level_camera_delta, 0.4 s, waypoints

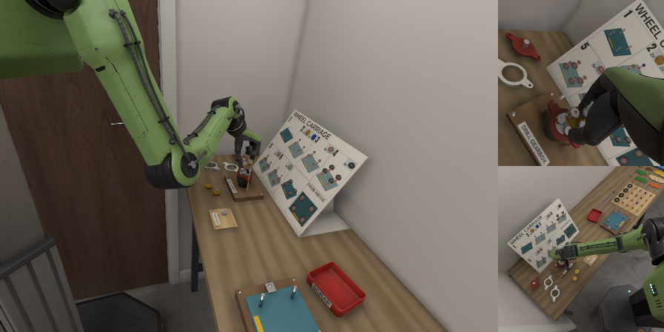R 42 417 804, 10 99 -10, 73 0 69, 21, tips 15 20 124, 15 70 126, 6 44 67, -10 41 59. Base. Camera 533, 6 47 88, 99 -12 0

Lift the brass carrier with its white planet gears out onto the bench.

R500476499500504500485t500505500i500495499m500500501r500500500 B500500500
